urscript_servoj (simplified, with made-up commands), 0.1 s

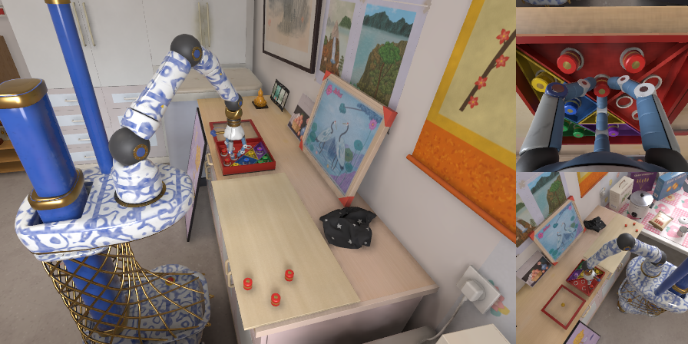R joints -39 41 2 100 -2 38 -19, 428 313 33, 1 1 -100, 50 87 1, 21, tips 0 -18 146, 16 9 146, -16 9 146. Torso joints 524. Base. Camera 223 -821 723, 22 79 -56, 97 -25 4
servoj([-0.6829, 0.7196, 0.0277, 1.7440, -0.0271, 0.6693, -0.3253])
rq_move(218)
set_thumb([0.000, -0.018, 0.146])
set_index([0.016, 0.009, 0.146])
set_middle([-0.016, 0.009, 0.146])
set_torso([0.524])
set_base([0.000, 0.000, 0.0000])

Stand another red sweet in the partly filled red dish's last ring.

rq_move(215)
set_thumb([0.000, -0.020, 0.146])
set_index([0.017, 0.010, 0.146])
set_middle([-0.017, 0.010, 0.146])
set_base([0.000, 0.000, -0.0001])
